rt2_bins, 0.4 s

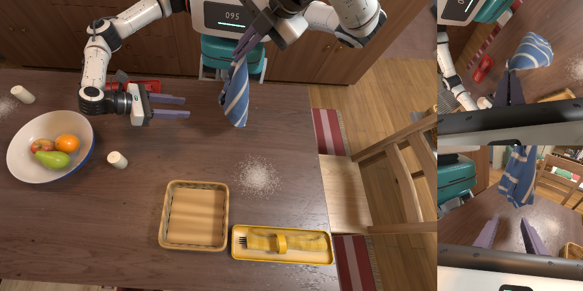R 481 -102 197, -42 78 -46, 86 50 6, 50. L 416 56 390, -21 -41 -89, 38 80 -46, 3. Base. Camera 854 82 754, -42 -7 -90, -19 98 2

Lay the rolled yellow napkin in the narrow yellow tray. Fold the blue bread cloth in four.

0 124 132 123 133 137 145 155 120 125 126 123 129 99 243 128 128 128
